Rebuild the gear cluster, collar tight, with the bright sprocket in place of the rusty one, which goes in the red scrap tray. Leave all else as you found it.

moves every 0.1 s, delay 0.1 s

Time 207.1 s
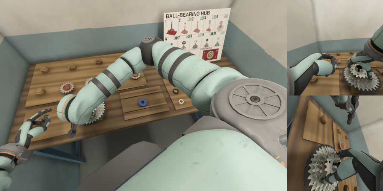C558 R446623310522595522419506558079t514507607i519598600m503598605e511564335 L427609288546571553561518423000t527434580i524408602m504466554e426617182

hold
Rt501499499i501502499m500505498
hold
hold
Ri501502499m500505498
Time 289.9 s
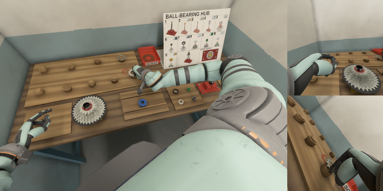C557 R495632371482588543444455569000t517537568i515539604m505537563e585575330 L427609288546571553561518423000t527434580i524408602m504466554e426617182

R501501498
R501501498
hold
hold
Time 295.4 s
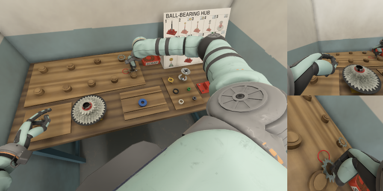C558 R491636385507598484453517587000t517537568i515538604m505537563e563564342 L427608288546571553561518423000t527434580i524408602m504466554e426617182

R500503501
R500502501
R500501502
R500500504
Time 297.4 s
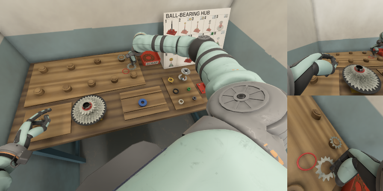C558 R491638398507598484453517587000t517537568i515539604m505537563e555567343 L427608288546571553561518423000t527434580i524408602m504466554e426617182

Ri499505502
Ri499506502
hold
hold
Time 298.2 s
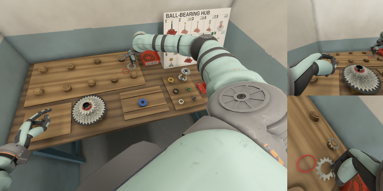C558 R490635397505599487457514589000t517537568i514545606m505537563e557566343 L427608288546571553561518423000t527434580i524408602m504466554e426617182

R497493494508512503500
R497494495507510502500
R498495496505507501500
R499497497503505501500e500497500
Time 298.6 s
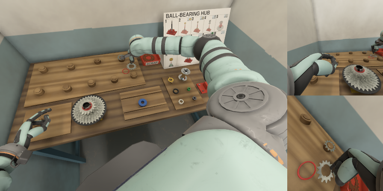C558 R489632395501600498472502596000t517537568i515541605m505537563e559565343 L427608288546571553561518423000t527434580i524408602m504466554e426617182

R500499498502503501500
hold
hold
hold
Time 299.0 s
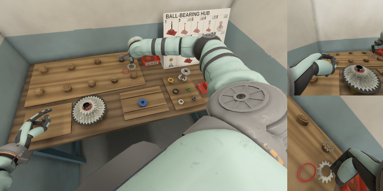C558 R489632395500600500476500597000t517537568i515541605m505537563e559565343 L427609288546571553561518423000t527434580i524408602m504466554e426617182

Rt500500502i499502501
Rt499498515i498514503
Rt498484532i498532503
Rt496464534i498543499
Rt496455522i500537496
Rt498467508
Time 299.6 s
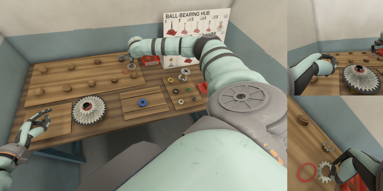C558 R489632395500600500476500597013t515526596i512567608m505537563e559565343 L427609288546571553561518423000t527434580i524408602m504466554e426617182

Rt499481499
Rt500492498
Ri500503499
Rt500504501i500497501
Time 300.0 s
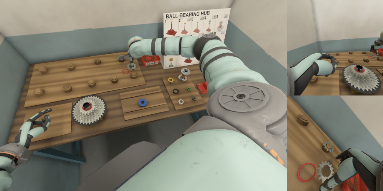C558 R489632395500600500476500597057t513491604i513586605m505537563e559565343 L427609288546571553561518423000t527434580i524408602m504466554e426617182

R500501499t500509499i500492498
R500502499t500513495i500488493
R501502499t500512492i500490492
R501503499t500511498i500494501m500500499
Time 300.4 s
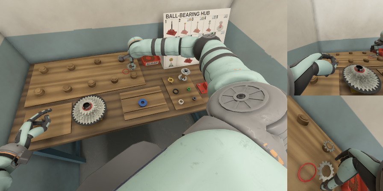C558 R488632395500600500476500597046t513499603i513578604m505537563e559565343 L427609288546571553561518423000t527434580i524408602m504466554e426617182

R500503499t500499498i500502499
R500503499t500501497i500499498
R501504499t500509497i501489496m500500499
R501504499t501521495i502478495m501500497
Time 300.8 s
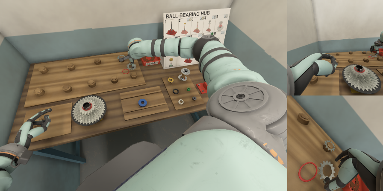C558 R488634395500600500476500597037t513505599i513574600m505537562e559566343 L427609288546571553561518423000t527434580i524408602m504466554e426617182

R501503499t500499498i500502498m500500501
R500503499t500501500i500501499m501500500
R500503499t499491499i499503497m500500502
R500503499t500504495i500495495
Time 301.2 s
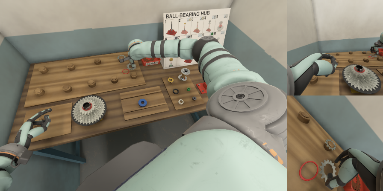C558 R488635395500600500476500597025t513513596i514566597m505537561e558567342 L427609288546571553561518423000t527434580i524408602m504466554e426617182

R500502500t500499496i499501495
R501502500t500495498i499509500
Rt499491502i499511503
hold
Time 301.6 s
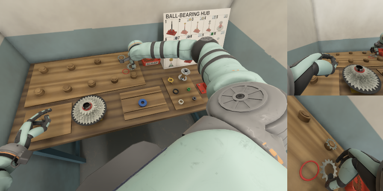C558 R489637395500600500476500597026t513513592i513566593m505537562e558567342 L427609288546571553561518423000t527434580i524408602m504466554e426617182

hold
hold
R500500499
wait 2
R500503499500498500500
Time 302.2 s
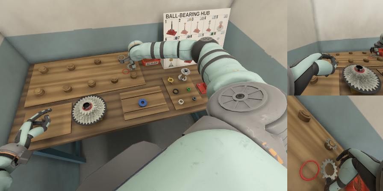C558 R489637395500600500476500597037t512505595i512573596m505537562e558567342 L427609288546571553561518423000t527434580i524408602m504466554e426617182

R499505500500497500500
R499505500
R500505499
R501504499
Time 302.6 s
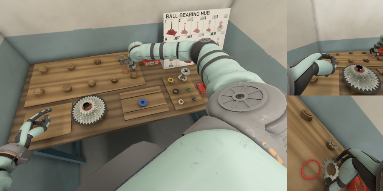C558 R488639395500600500473500596037t512505595i512573596m505537562e557568342 L427609288546571553561518423000t527434580i524408602m504466554e426617182

R501503499
R500502499
R500502500
hold
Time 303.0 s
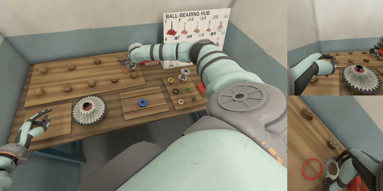C558 R488640395500600500473500596037t512505595i512573596m505537562e557569342 L427609288546571553561518423000t527434580i524408602m504466554e426617182

R501502499
Rt501500500
hold
Rt501500500
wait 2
Rt501505496i501495496
Rt500503500i500497500
Rt500506500i501494499m500500498
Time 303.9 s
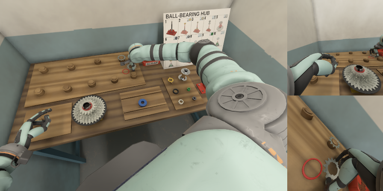C557 R488640395500600500473500596036t513506594i513572595m505537562e557569342 L427609288546571553561518423000t527434580i524408602m504466554e426617182

Rt500508501i501491500m500500497
hold
Rm500500497
Rm500500497
